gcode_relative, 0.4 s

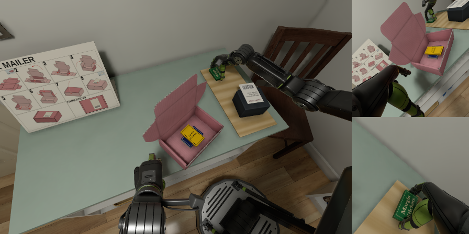R 640 -389 825, 0 -1 -100, 92 -39 1, 80, tips 15 1 126, 23 95 126, 6 95 125, -10 41 62, -21 39 56. L 439 217 935, 0 0 -100, -81 58 0, 96, tips 15 13 123, 24 -104 125, 6 -106 126, -10 -40 66, -22 -39 60. Base. Camera 344 233 1471, 35 -35 -87, -71 -71 0

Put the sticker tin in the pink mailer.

T1 G91 G1 X-0.4 Y0.4 Z53.3 A0.0 B0.0 C0.0 S64.6
T1 M100 (thumb) -0.2 1.1 -1.3
T1 M100 (index) -0.2 -1.3 -0.4
T1 M100 (ring) 0.0 0.0 -1.3
T1 M100 (little) -0.4 -0.3 -2.1
